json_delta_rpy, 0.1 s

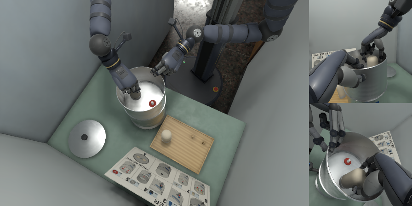R 572 54 291, 0 -1 -100, -2 100 -1, 28, tips 14 16 125, 15 75 125, 7 44 72, -9 40 64, -21 39 57. L 458 70 303, 65 -30 -70, -74 -47 -48, 0, tips 15 -38 124, 23 -53 125, 7 -53 125, -10 -43 56, -22 -42 51. Base. Camera 690 396 995, -18 -30 -94, -75 66 -6

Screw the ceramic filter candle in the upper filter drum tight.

{"right": {"position": {"x": 0.5, "y": 0.0, "z": 0.3}, "rotation": {"roll": 0.1, "pitch": 0.0, "yaw": -7.3}, "grip": 0.14, "thumb": {"thumb_x": 0.5, "thumb_y": 1.2, "thumb_z": -0.5}, "index": {"index_x": 0.1, "index_y": -1.1, "index_z": -0.5}, "middle": {"middle_x": 0.0, "middle_y": 0.0, "middle_z": -1.1}, "ring": {"ring_x": 0.0, "ring_y": 0.0, "ring_z": -1.3}, "little": {"little_x": 0.1, "little_y": 0.4, "little_z": -1.2}}}
